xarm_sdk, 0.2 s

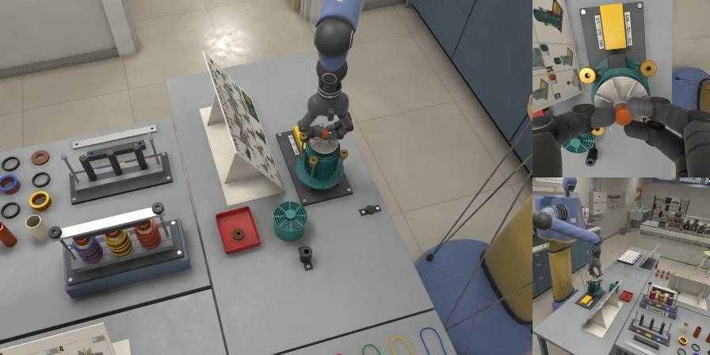R 631 -346 222, -3 0 -100, -99 17 3, 9, tips 0 -17 158, 15 15 160, -15 14 159. Base. Camera 1033 484 1357, -15 -54 -83, -96 27 0
arm.set_servo_cartesian([630.5, -345.8, 222.2, 178.4, -0.1, -99.6])
arm.set_gripper_position(53)
arm.move_thumb(0.0, -17.2, 158.0)
arm.move_index(15.2, 15.0, 159.8)
arm.move_middle(-15.2, 14.5, 159.4)
base.move(0.0, 0.0, 0.0)

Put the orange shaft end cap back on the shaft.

arm.set_servo_cartesian([630.0, -345.7, 214.7, 178.4, -0.1, -99.6])
arm.set_gripper_position(0)
arm.move_thumb(0.0, -8.2, 154.0)
arm.move_index(15.2, 5.0, 153.7)
arm.move_middle(-15.2, 6.9, 155.5)
